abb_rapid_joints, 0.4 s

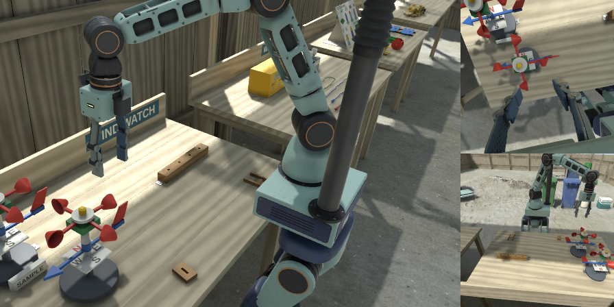R joints -35 24 21 85 -9 71 54, 365 395 372, 1 0 -100, 4 -100 0, 70. Torso joints 421. Base. Camera -249 1006 919, 39 -76 -52, -86 -50 9
MoveAbsJ [-34.7,24.4,20.8,85.5,-9.2,71.5,54.1], vmax, fine, tool0;
g_MoveTo 69.5;
Set_torso [420.7];
Set_base [0.0,0.0,0.0];

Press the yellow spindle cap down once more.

MoveAbsJ [-35.7,28.4,20.3,81.3,-10.2,71.9,54.4], vmax, fine, tool0;
g_MoveTo 56.5;
Set_base [-0.1,0.2,0.0];
